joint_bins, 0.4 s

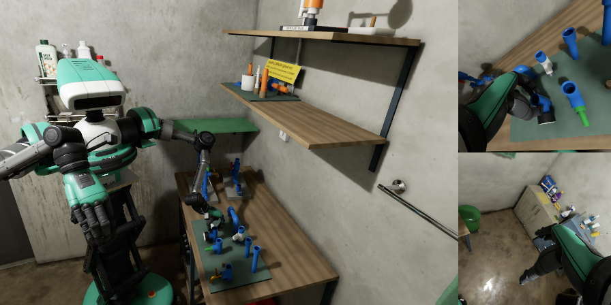R joints 92 48 -61 97 -113 94 -138, 536 -206 501, 0 0 -100, 100 0 0, 96, tips 15 -12 123, 21 106 124, 4 106 125, -13 107 122, -28 104 102. L joints 64 56 -97 106 38 -92 134, 414 318 87, 0 1 -100, -28 -96 -1, 28, tips 15 -25 125, 24 -68 126, 6 -69 125, -10 -40 66, -22 -39 60. Torso joints 387. Base. Camera 1085 -368 939, -61 68 -42, 72 69 7

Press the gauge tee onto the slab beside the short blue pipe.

128 128 128 128 128 128 128 255 128 128 128 128 128 128 128 128 128 128 128 128 128 128 128 127 127 128 126 127 129 128 20 129 117 125 127 133 127 128 133 126 128 128 126 129 127 126 128 128 128 128
